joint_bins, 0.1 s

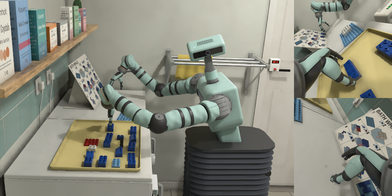R joints 65 48 17 72 99 -129 16, 640 -414 926, -1 0 -100, 86 51 -1, 64, tips 13 1 104, 18 78 105, 3 78 105. L joints 87 44 -41 70 130 -100 -16, 629 100 901, 0 -1 -100, -5 100 -1, 47, tips 13 2 104, 13 -80 106, 5 -37 63. Torso joints 126. Base. Camera 497 1696 1527, -3 -95 -30, -100 2 4

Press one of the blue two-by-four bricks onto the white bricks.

128 128 128 128 128 128 128 204 128 128 128 128 128 128 128 128 128 128 128 128 128 128 128 128 150 128 128 128 128 128 128 128 128 128 128 128 128 128
